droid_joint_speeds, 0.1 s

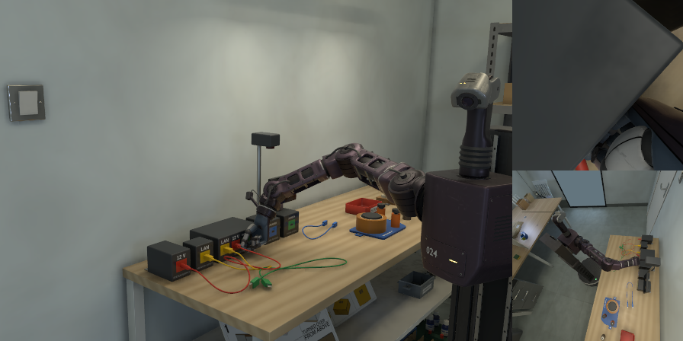R joints 57 105 -88 77 -42 45 -71, 338 -596 41, 88 28 -37, -34 -16 -93, 0, tips 12 43 99, 19 39 101, 4 44 102, -8 35 48, -18 35 43. Torso joints 571. Base. Camera 932 765 574, -42 -89 -20, -90 43 1

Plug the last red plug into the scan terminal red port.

[0.00, 0.01, 0.00, 0.01, 0.00, 0.01, 0.00, 1.00, -0.004, -0.004, 0.034, 0.000, 0.000, 0.016, 0.000, 0.000, 0.018, -0.010, 0.008, -0.008, 0.000, 0.000, 0.000, 0.000, 0.002, -0.003, 0.00]
